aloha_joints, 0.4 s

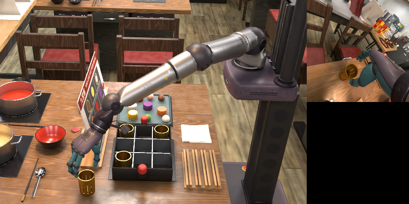R joints -45 83 -33 29 -123 -31 149, 685 518 106, 9 8 -99, 70 71 12, 70, tips 15 4 124, 23 89 125, 7 89 125, -10 40 66, -22 39 59. Torso joints 700. Base. Camera 473 1589 1060, -1 -84 -54, -100 -1 3
[-0.791, 1.453, -0.584, 0.511, -2.147, -0.547, 2.600, 0.73, 0.015, 0.004, 0.124, 0.023, 0.089, 0.125, 0.007, 0.089, 0.125, -0.010, 0.040, 0.066, -0.022, 0.039, 0.059, 0.700, 0.000, 0.000, 0.000]

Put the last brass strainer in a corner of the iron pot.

[-0.784, 1.497, -0.570, 0.496, -2.126, -0.509, 2.575, 0.73, 0.015, 0.004, 0.124, 0.023, 0.089, 0.125, 0.007, 0.089, 0.125, -0.010, 0.040, 0.066, -0.021, 0.039, 0.059, 0.700, 0.000, 0.000, 0.000]
